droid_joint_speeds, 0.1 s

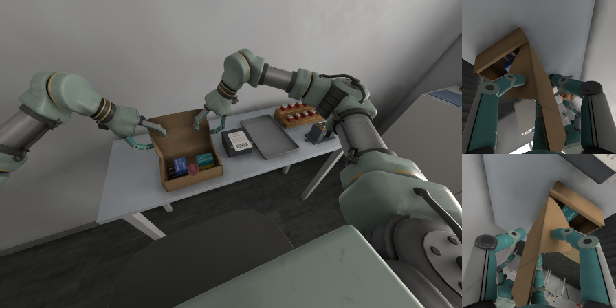R joints 90 39 -80 94 -104 81 34, 572 -98 185, 18 50 -85, -98 9 -15, 50, tips 0 -33 146, 28 18 147, -30 14 147. L joints 79 34 -64 94 -119 95 32, 572 78 185, 18 -50 -84, 98 9 16, 50, tips 0 33 147, 28 -18 147, -30 -14 146. Torso joints 314. Base. Head -20 48. Camera 101 -28 546, 62 -23 -75, -35 -94 0

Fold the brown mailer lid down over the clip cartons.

[-0.33, 0.35, 0.09, 0.72, -0.49, -0.59, 0.41, 0.66, 0.000, 0.000, 0.000, 0.000, 0.000, 0.000, 0.000, 0.000, 0.000, -0.45, 0.32, 0.18, 0.77, -0.39, -0.54, 0.36, 0.67, 0.000, 0.000, 0.000, -0.005, 0.011, -0.005, 0.011, -0.014, 0.011, 0.000, 0.000, 0.000, 0.00, 0.00, 0.00]
